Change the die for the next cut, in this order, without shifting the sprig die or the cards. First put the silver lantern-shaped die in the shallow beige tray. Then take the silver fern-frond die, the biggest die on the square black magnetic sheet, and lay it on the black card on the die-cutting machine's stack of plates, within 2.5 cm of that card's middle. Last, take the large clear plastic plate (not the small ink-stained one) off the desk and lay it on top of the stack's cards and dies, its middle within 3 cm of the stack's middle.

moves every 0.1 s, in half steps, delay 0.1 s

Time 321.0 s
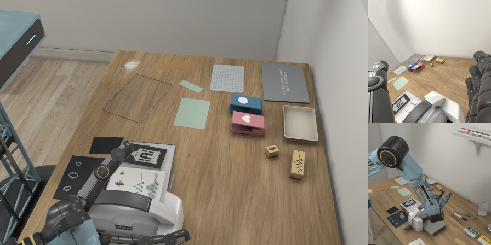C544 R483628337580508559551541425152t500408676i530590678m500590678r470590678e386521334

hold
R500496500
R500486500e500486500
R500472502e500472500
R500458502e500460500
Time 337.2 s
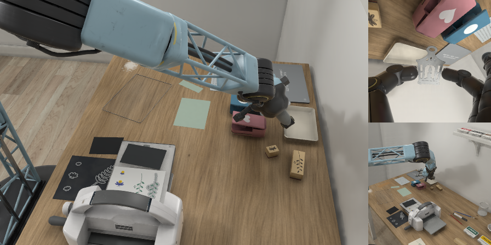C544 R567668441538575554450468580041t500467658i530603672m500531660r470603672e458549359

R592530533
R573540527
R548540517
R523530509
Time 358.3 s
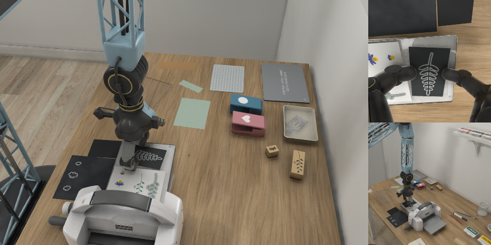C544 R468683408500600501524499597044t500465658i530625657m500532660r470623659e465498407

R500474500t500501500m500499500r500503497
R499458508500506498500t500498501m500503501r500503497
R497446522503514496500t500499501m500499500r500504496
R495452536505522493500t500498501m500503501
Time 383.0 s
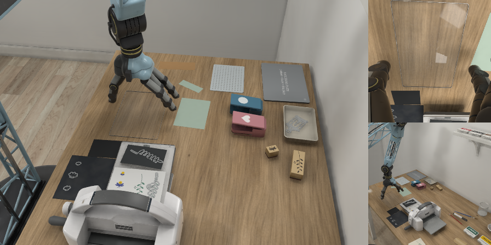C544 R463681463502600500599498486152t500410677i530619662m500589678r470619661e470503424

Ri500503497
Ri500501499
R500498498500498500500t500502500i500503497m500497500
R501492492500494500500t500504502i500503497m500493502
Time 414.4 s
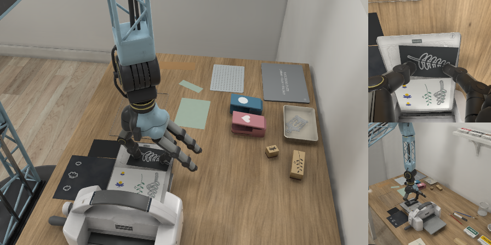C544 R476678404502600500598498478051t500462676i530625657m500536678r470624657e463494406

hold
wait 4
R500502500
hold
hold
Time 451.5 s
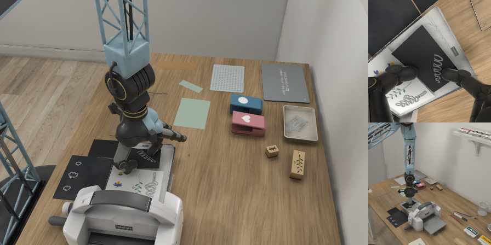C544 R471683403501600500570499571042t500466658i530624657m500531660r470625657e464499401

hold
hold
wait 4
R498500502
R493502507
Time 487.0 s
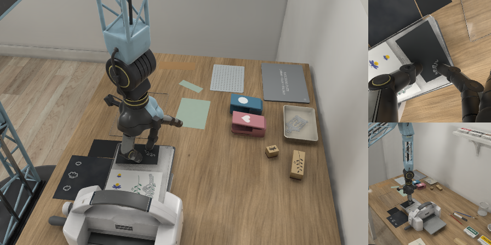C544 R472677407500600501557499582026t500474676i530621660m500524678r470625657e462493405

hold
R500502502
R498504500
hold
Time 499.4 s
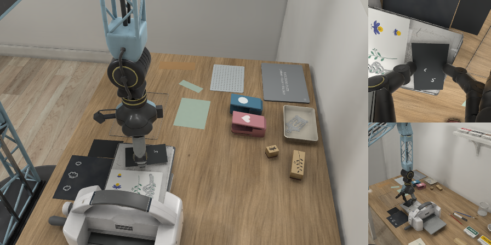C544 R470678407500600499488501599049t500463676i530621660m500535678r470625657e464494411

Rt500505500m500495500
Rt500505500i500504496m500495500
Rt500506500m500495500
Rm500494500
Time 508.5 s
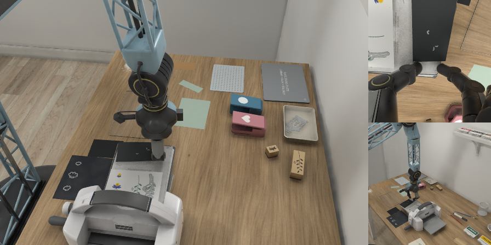C544 R483677410500599514497486599027t500474676i530624657m500524678r470624657e458496389

hold
hold
hold
hold
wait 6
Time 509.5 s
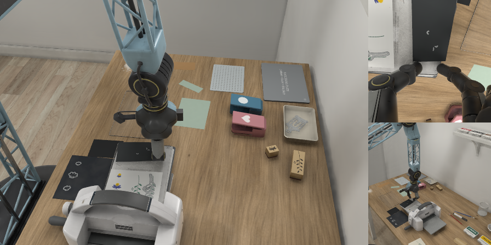C544 R483677410500599514497486599027t500474676i530624657m500524678r470624657e458496389

hold
R494494497500502500500
R486488496498504502500
R467490491498510502500
R447496490496514501500
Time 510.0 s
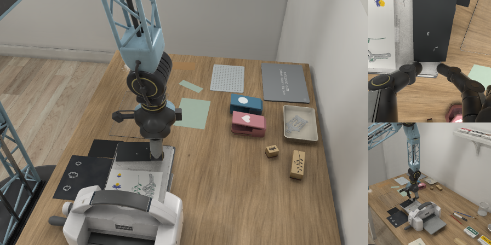C544 R482676409500599514499486599027t500474676i530624657m500524678r470624657e458495390

R437498487496516499500t500501500
R441500490496514499500
R455506492498510502500
R474510496498506502500
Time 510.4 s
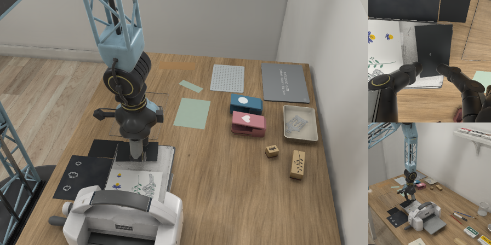C544 R470676407502599511509489599027t500474676i530624657m500524678r470624657e456493389

R490508499
R496502499t500499500
hold
hold
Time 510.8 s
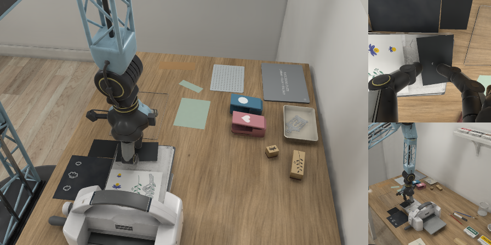C544 R467677406501599510512490599026t500474676i530624657m500524678r470624657e457494390

hold
hold
R500502500
hold
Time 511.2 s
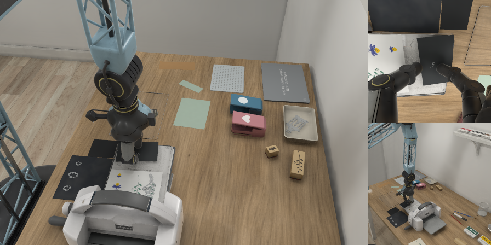C544 R467677406501599510512490599027t500474676i530624657m500524678r470624657e457494390

hold
R500500500
hold
R500502500
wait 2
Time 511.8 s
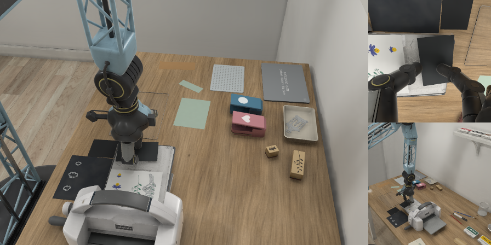C544 R467677406501599510512490599027t500474676i530624657m500524678r470624657e457494390

hold
R500502500
hold
R500500500
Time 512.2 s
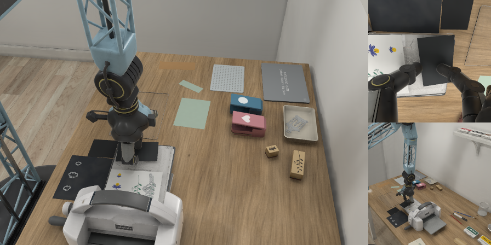C544 R467678406501599510512490599027t500474676i530624657m500524678r470624657e457494390

hold
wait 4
R499500504
R501500508
R503500510
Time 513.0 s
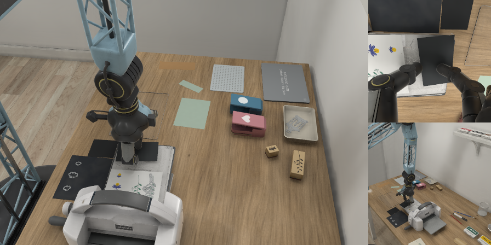C544 R467678406501599510512490599027t500474676i530624657m500524678r470624657e457494390

R502500512
R502500514
R500500514
R500500512
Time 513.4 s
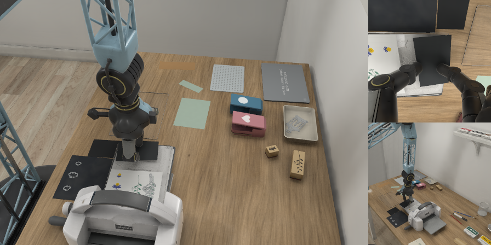C544 R467678409501599510512490599027t500474676i530624657m500524678r470624657e458494392

R501500510
R503500510
R501500510
hold
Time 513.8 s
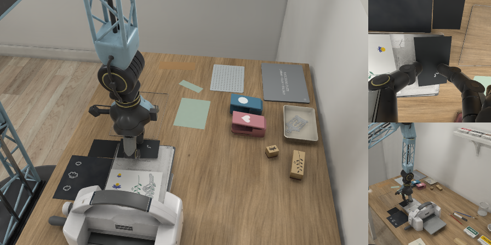C544 R467678411501599510512490599027t500474676i530624657m500524678r470624657e459494394

hold
hold
R500482498t500499500m500501500
R502466498502504500500t500498500m500502500
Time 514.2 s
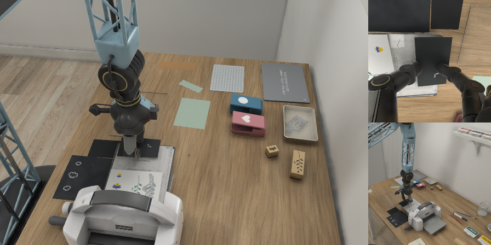C544 R467678412501599510512490599027t500474676i530624657m500524678r470624657e459494395

R503462505502514500500
R505470509502526498500t500499500
R508478515502534498500
R508484515502538498500
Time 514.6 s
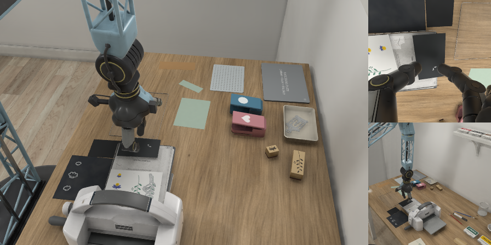C544 R468671413503599511522489597030t500472676i530624657m500526678r470624657e455488394

R508486515502538498500
R508488517502538498500
R508486517502538498500
R508486517502538498500
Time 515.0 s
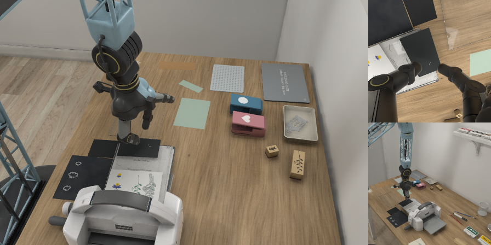C544 R470668416507599511548487587030t500472676i530624657m500526678r470624657e453485395

R508486517502538498500
R510488518504538499500
R508488517504538499500
R506488515503538496500
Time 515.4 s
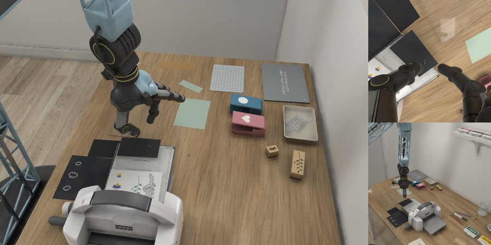C544 R472665420511599511570484570030t500472676i530624657m500526678r470624657e452483396

R506490515501536494500
R506492513501536494500e494502483
R507496509501538492500
R505498507499538490500
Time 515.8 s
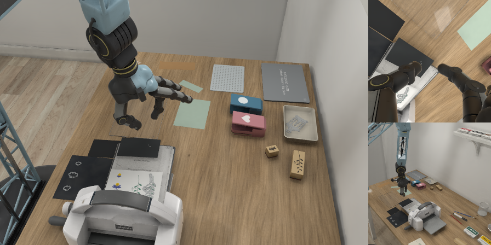C544 R473663423517598508586481548030t500472676i530624657m500526678r470624657e451482394

R505500509497536490500
R505500511497536490500
R505500509500536488500
R505500507500536488500
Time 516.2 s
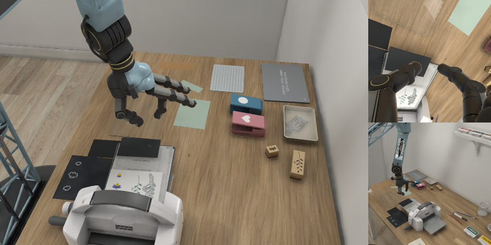C544 R475662425525597502594475523030t500472676i530624657m500526678r470624657e451485391

R505502507497536490500
R505502511497536490500e515528492
R503502510497536490500
R503500507498536488500
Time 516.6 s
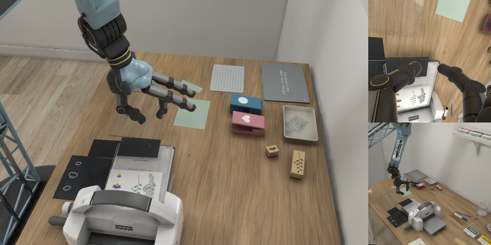C544 R476663426532594493594467497030t500472676i530624657m500526678r470624657e454490388

R505500509498536488500
R507500509497536490500
R507500507497536490500
R505502507497536490500e523530511
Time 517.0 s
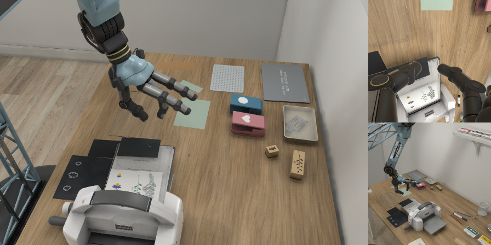C544 R477662428537591483587460473030t500472676i530624657m500526678r470624657e457495389

R507502509497536490500
R507502509497538490500
R505502509495538489500
R505504507495536489500
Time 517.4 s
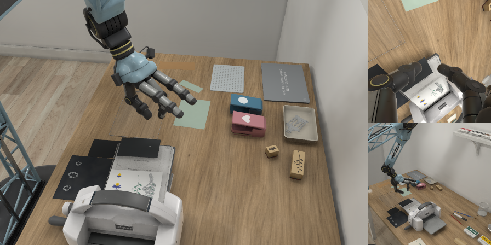C544 R478663429537588472573453451030t500472676i530624657m500526678r470624657e462501392

R503508505491536491500e528536530
R502512502489536494500
R502516500486536496500
R504516499484534496500
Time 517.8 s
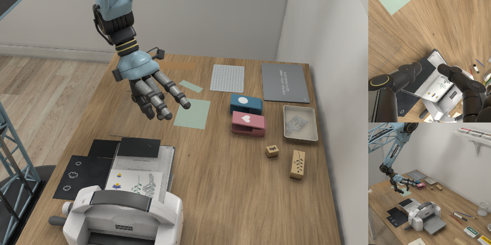C544 R479664430534584458554446435030t500472676i530624657m500526678r470624657e467508398

R502518498484534496500
R502518500484536496500e527546536
R502516500484536496500e524548532
R502516498484536496500
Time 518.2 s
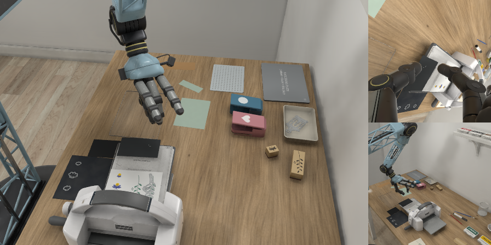C544 R479668429523578442535438430030t500472676i530624657m500526678r470624657e473517406

R502516498484534496500
R502518498484534496500
R503518496486536496500
R505518497487536494500
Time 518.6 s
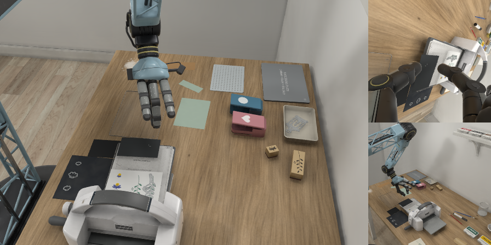C544 R479671429509571430514430430030t500472676i530624657m500526678r470624657e477526412

R503518496488530496500
R503518496490522497500
R499522492494514499500
R500526488e505532497
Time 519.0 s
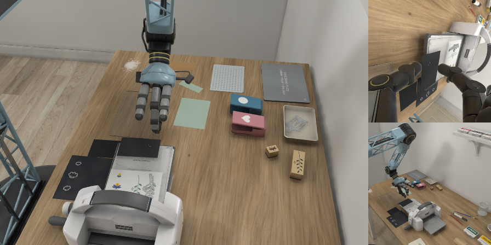C544 R479675428495565424496424435030t500472676i530624657m500526678r470624657e479534415

R499518492e503522496
R499506496e500510498
hold
hold
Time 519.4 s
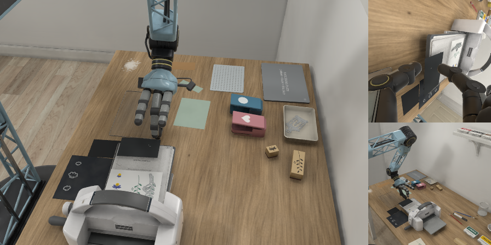C544 R479678426493564423495423436030t500472676i530624657m500526678r470624657e480538415

R501510496500500498500
R499520492
R498520486
R497514481
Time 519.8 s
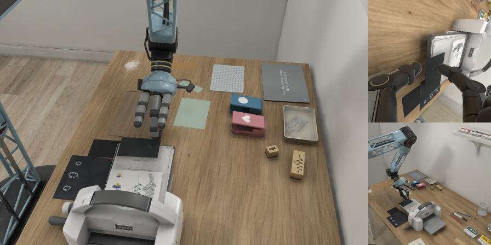C544 R479680425493564423494423436030t500472676i530624657m500526678r470624657e480539415

R497506477
R497502477
R499496482
R498492486
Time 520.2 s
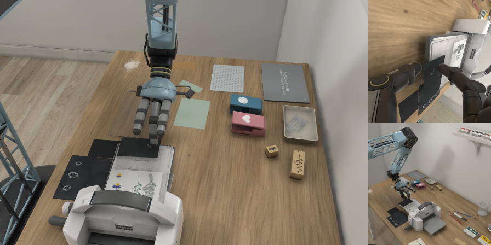C544 R479682421493564423494423436030t500472676i530624657m500526678r470624657e480540412

R499490492
R500488498
R500488500
R500488500
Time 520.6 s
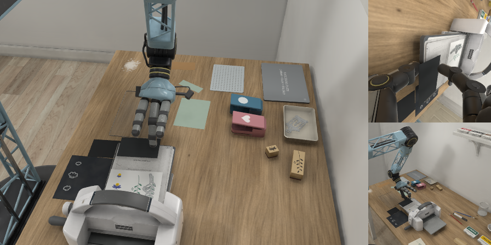C544 R478680419494564424494423436030t500472676i530624657m500526678r470624657e479538411

R500492500
hold
hold
Rt500502500m500499500
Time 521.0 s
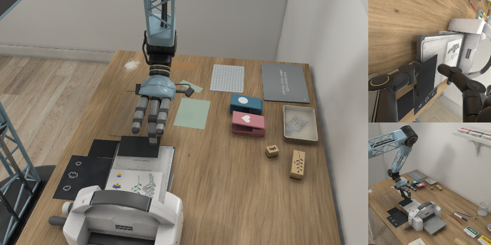C544 R479679419494564424494423436030t500472676i530624657m500526678r470624657e479536411

R500500502t500505500m500496500
R499500504
R501500504t500505500m500496500
Rt500505500m500496500
R500500502t500505500m500496500
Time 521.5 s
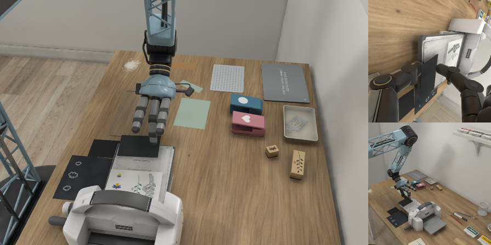C544 R479679420494564423494423436021t500477676i530624657m500521678r470624657e479536411

R499500504t500505500m500496500
Rt500505500m500496500
R501500504t500505500m500496500
Rt500505500m500496500
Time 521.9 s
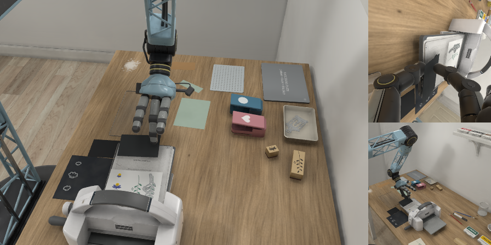C544 R479679420494564423494423436010t500483676i530624657m500517678r470624657e479536412

R499500504t500505500m500496500
Rt500505500m500496500
R500500502t500505500m500496500
Rt500505500m500496500
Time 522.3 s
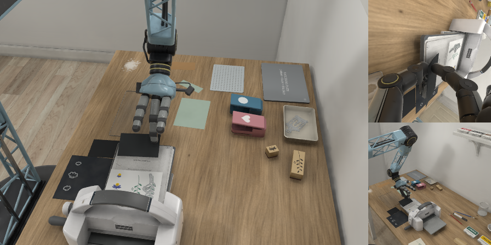C544 R479679421494564423494423436000t500489676i530624657m500513678r470624657e479537412

Rt500505500m500495500
Rt500506500m500494500
Rt500503499m500497499
Rt500507497i500499501m500491496r500499502
Rt500511495i500495504m500485493r500495504
R500492498t500513494i500493506m500481492r500493506
R501484494i500492506r500492506
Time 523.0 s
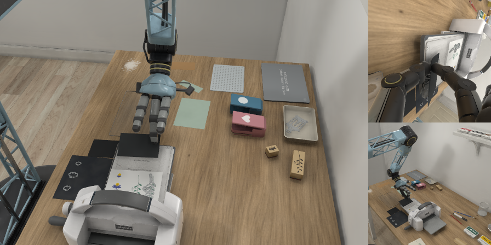C544 R479679421494564423494423436000t500491677i530623658m500513679r470623658e479537412

R499480492502500500500i500492506r500492506
R497480492i500492506r500492506
R499480490i500492505r500492505e494486485
R502480488i500492505r500492505
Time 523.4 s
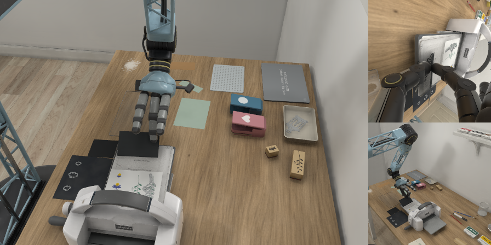C544 R479675420494565424494424436000t500491677i530613666m500512679r470613666e478533410

R500482488i500492505r500492505
R500484488i500492505r500492505
Ri500492504r500492504
R501496496i500492504r500492504
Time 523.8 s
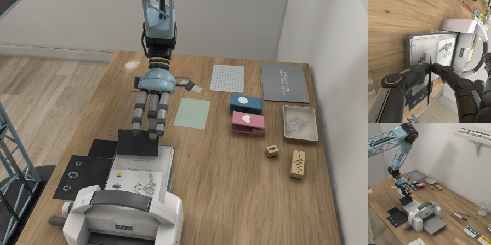C544 R479671417494565424494424435000t500491677i530603672m500512679r470603672e477529408

Ri500494503r500494503
hold
hold
R511494493
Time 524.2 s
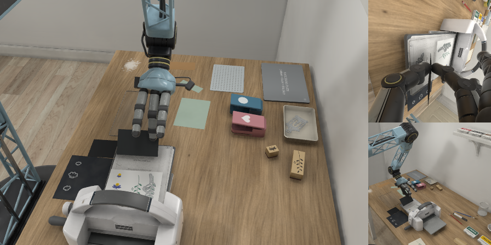C544 R479671417493565424494424436000t500491677i530595676m500512679r470595676e477529407

R520490487498500502500
R529490480
R531496478
R535500479498500500500
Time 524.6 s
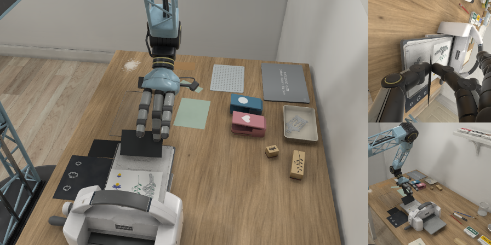C544 R482669414493564423495423436000t500491677i530595676m500512679r470595676e476527406

R535502479496500499500
R535502479
R533502478498500500500
R533502478498500500500e499510490
